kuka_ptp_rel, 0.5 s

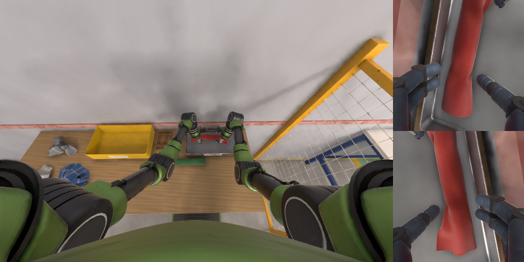R joints 2 21 67 19 -110 -3, 594 -159 64, 32 33 -89, 95 -10 30, 50, tips 0 -35 145, 12 32 146, -12 31 146. L joints -19 26 58 25 -99 16, 594 -34 63, 32 -32 -89, -95 -11 -30, 50, tips 0 34 145, 12 -33 146, -12 -33 147. Torso joints 782. Base. Head 0 58. Camera 103 -1 923, 53 0 -85, 0 -100 0

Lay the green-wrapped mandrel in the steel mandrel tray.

R: PTP_REL {A1 -0.07, A2 -0.43, A3 1.33, A4 0.13, A5 -0.49, A6 0.36}
R: GRIP(51.7)
R: SET_thumb({thumb_x 0.0, thumb_y -1.2, thumb_z -0.2})
R: SET_index({index_x 0.0, index_y 1.9, index_z -0.3})
R: SET_middle({middle_x 0.0, middle_y 2.0, middle_z -0.3})
L: PTP_REL {A1 -0.08, A2 -0.58, A3 1.60, A4 0.03, A5 -0.43, A6 0.84}
L: GRIP(51.7)
